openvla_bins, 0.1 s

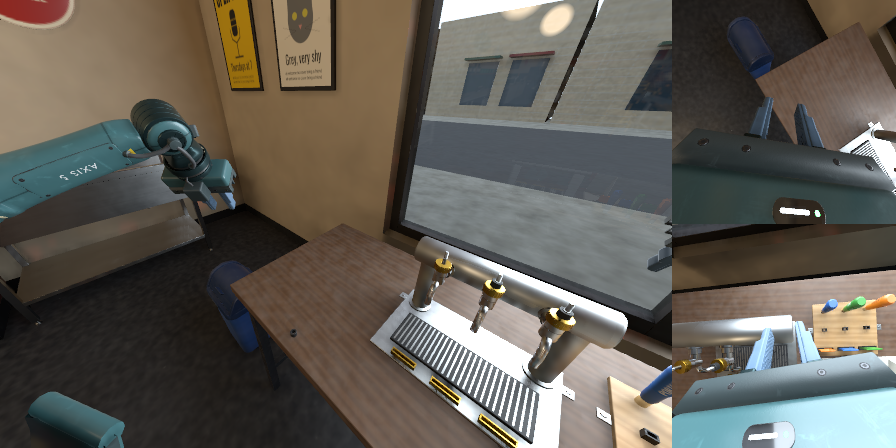R 513 66 335, 31 52 79, 82 29 -50, 31. L -263 -48 516, -4 45 89, 100 -3 7, 32. Base. Head 15 30. Camera 606, 0 -86 -51

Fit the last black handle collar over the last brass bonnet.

128 128 128 128 128 128 72 128 128 128 128 128 128 73 120 122 141 128 128
